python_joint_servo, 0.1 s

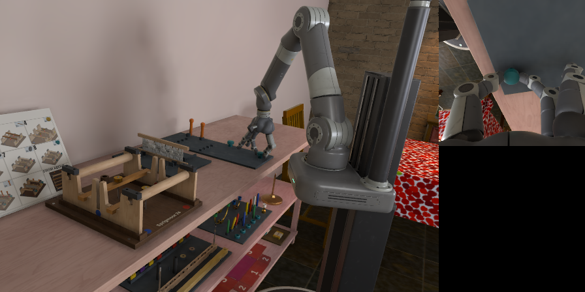R joints 60 22 -4 122 -16 40 -28, 238 -421 40, -6 -7 -100, 75 -67 0, 26, tips 0 -27 175, 30 109 170, 0 23 177, -30 107 170. Torso joints 720. Base. Camera 374 1137 543, 4 -95 -30, -99 -6 9
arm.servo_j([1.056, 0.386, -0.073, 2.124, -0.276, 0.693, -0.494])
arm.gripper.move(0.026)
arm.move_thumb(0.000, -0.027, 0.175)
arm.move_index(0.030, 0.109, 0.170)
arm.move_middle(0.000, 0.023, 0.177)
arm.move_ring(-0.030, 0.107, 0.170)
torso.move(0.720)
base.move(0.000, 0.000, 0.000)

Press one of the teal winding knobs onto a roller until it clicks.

arm.servo_j([1.056, 0.386, -0.073, 2.123, -0.277, 0.695, -0.494])
arm.gripper.move(0.012)
arm.move_thumb(0.000, 0.001, 0.164)
arm.move_index(0.030, 0.108, 0.170)
arm.move_middle(0.000, -0.019, 0.156)
arm.move_ring(-0.030, 0.102, 0.173)
